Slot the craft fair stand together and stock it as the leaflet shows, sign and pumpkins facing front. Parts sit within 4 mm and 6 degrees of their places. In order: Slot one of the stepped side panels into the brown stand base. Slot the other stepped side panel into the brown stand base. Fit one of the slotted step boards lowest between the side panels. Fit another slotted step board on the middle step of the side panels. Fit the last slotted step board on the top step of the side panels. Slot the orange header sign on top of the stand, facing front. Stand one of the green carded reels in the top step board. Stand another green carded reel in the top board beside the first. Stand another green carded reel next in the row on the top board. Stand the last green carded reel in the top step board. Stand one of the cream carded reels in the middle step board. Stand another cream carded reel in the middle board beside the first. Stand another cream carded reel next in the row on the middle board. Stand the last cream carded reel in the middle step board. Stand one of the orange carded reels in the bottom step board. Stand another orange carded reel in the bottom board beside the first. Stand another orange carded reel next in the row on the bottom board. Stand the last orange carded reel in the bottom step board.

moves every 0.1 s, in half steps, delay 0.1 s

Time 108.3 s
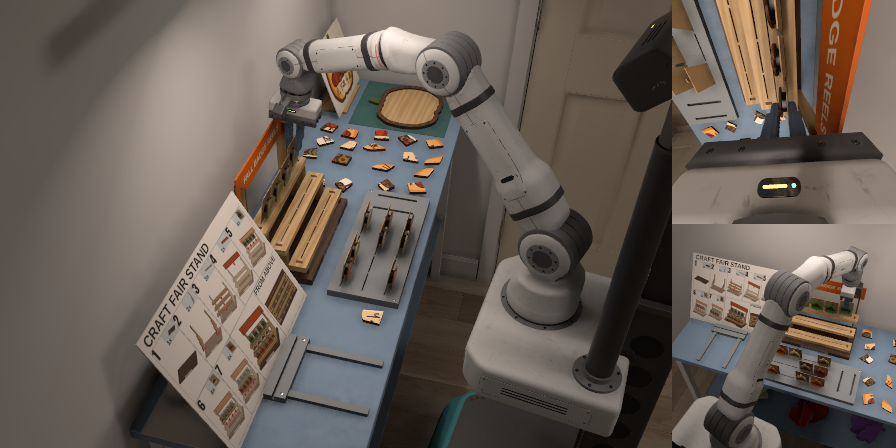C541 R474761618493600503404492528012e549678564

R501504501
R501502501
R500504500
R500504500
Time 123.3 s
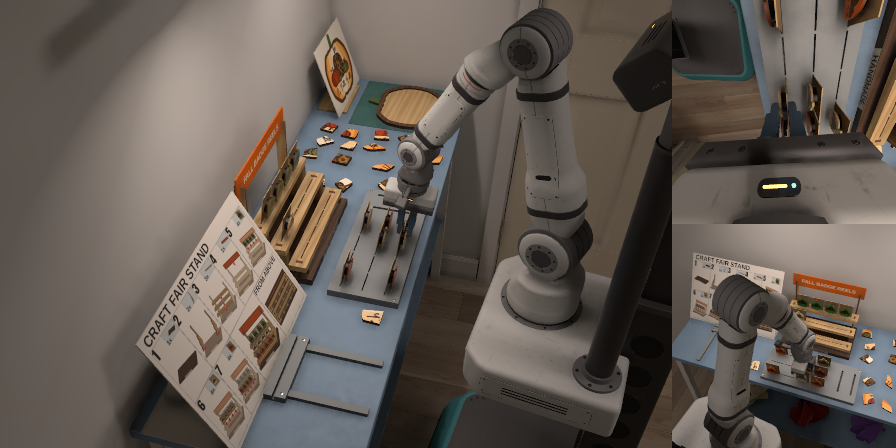C541 R536790576493600504404492528012e583656541

R500440500
R489420502
R469410504
R441414510
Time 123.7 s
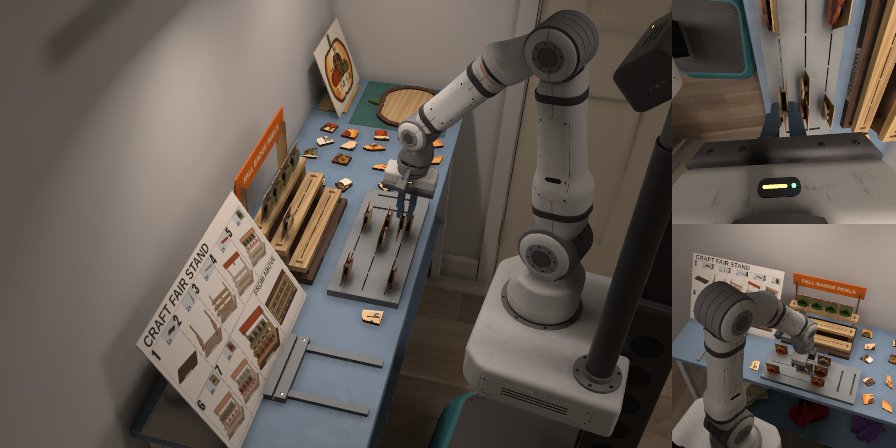C541 R534775577492600504404492528012e592654533

R417428513
R399448516
R391464517
R387480518
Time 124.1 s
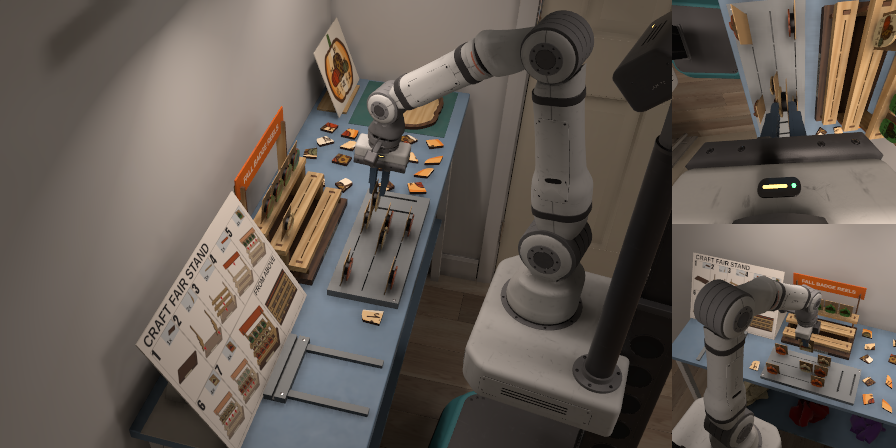C541 R515763580493600504404492528012e585655536

R384490518
R384502518
R387510518
R394522517500500503500
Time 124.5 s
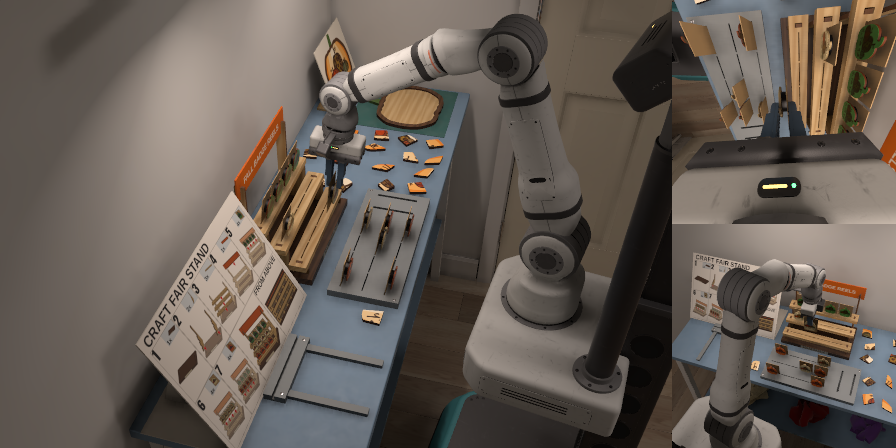C541 R494762583493600504404493528012e572659541

R407530516
R434534511
R460530506
R483524502
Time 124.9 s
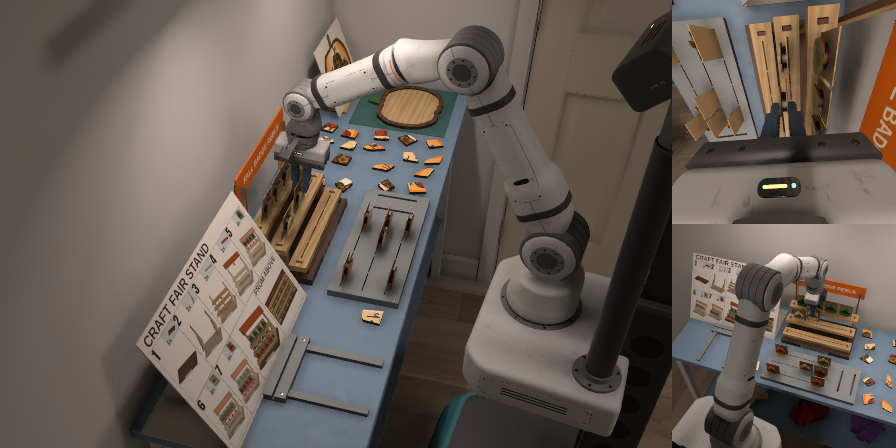C541 R477768586493600503404492528012e555668548

R493516501
R500510500
hold
hold
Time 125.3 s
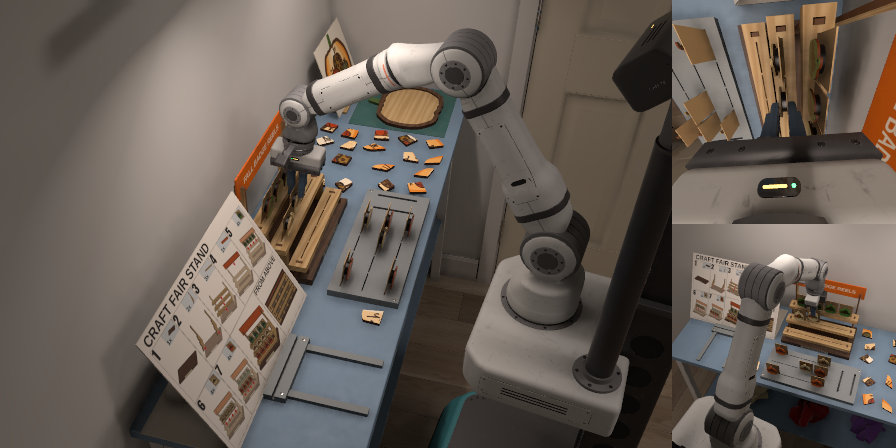C541 R476771586492600504404492528012e554669549

R500498500
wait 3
R501504501
R501506501
R501508501
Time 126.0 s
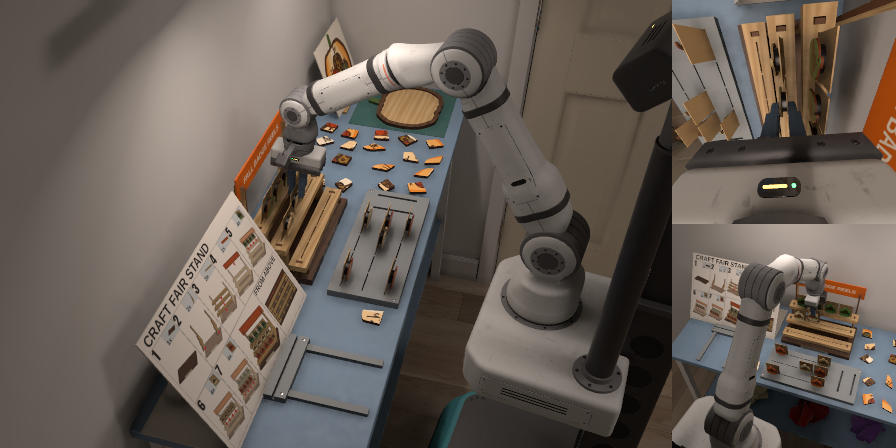C541 R476771587492600504404491528012e553669549

R500506500
R500504500
R500502500
R500504500
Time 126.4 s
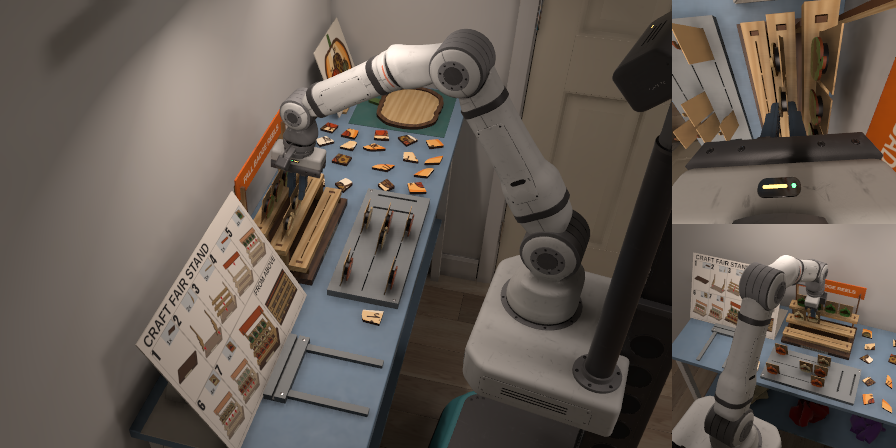C541 R476772587492600504404491528012e553670549

hold
R500506500
R500506500
R501508499
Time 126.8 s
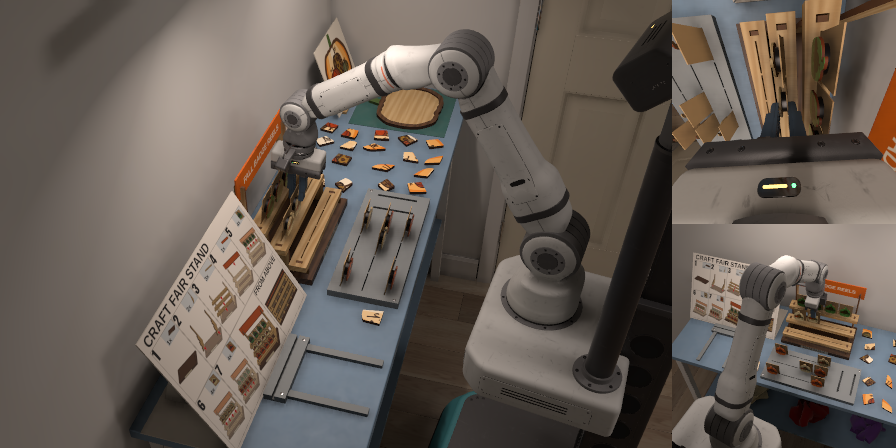C541 R476773587492600504404492528012e553670549

R500508500
R500506500
R500504500
R500502500
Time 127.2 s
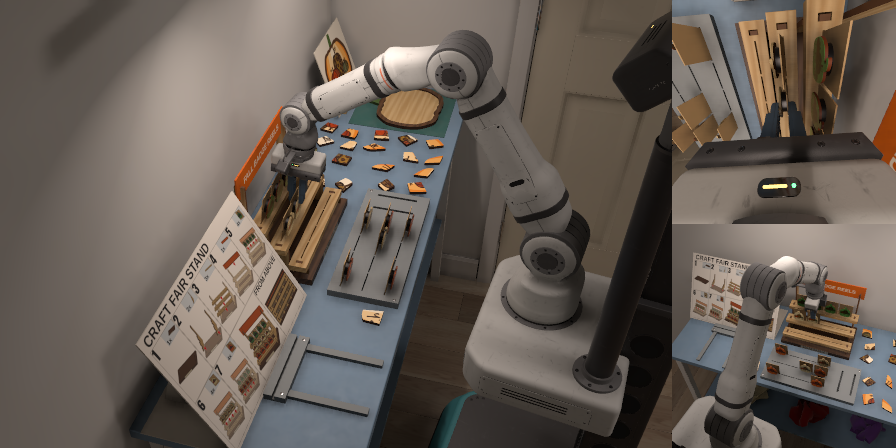C541 R476775587492600504404491528012e552670549

hold
hold
R500500500500500500514
hold
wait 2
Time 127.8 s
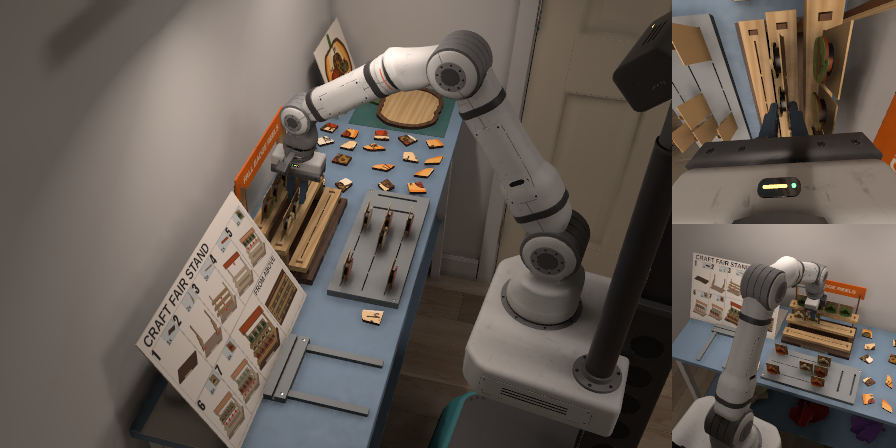C541 R476775587492600504404492528020e552671549

hold
hold
R501494499
R503480500
R504464499
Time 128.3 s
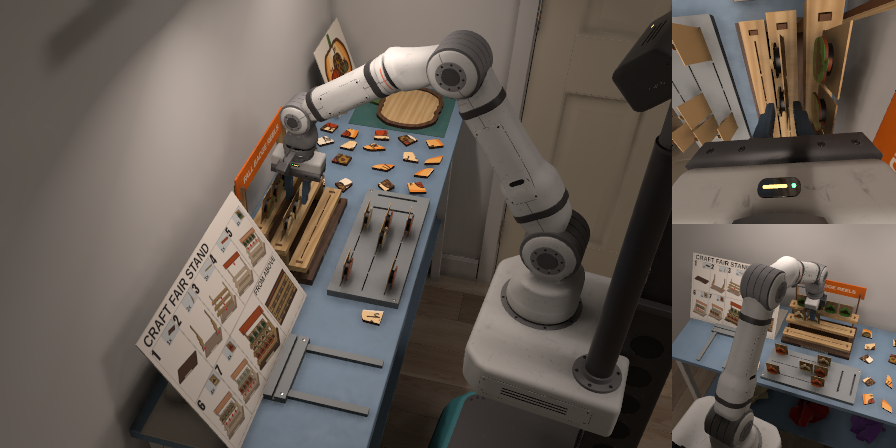C541 R476774587492600504404492528026e553670549

R507452499
R521456497
R543472494
R570496491
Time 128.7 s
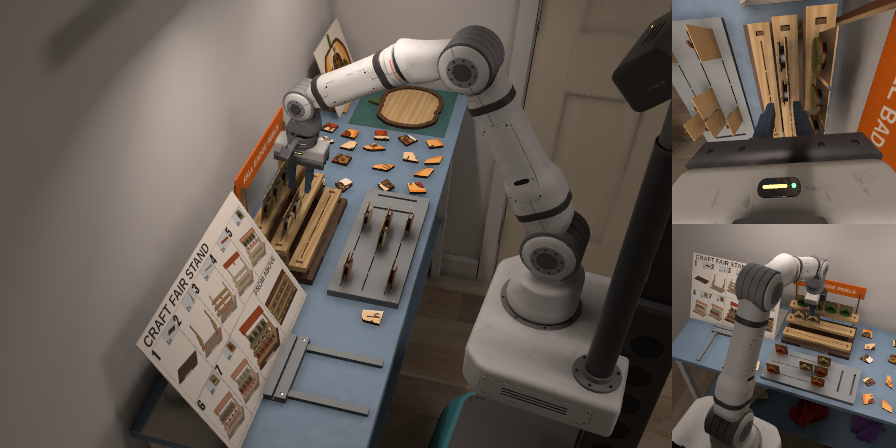C541 R481766586492600504404491528026e559666547

R590516489
R598530487
R600540486
R598544487
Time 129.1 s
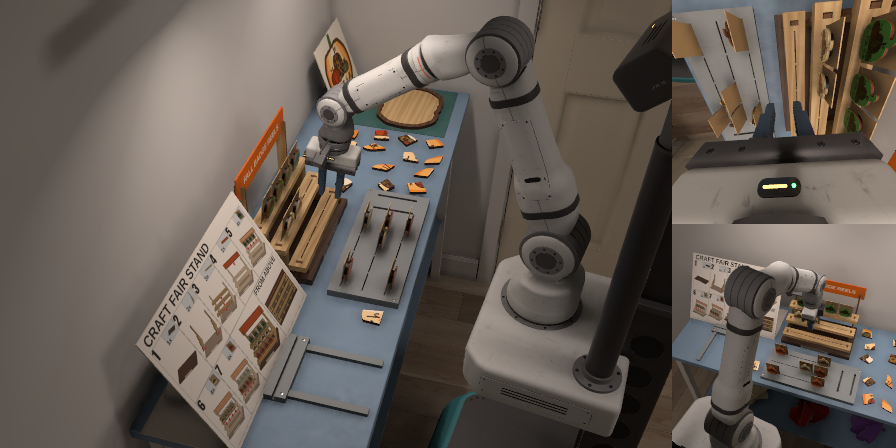C541 R500771583492600504404491528026e570660543

R598546487
R593546489
R583544490
R564538491
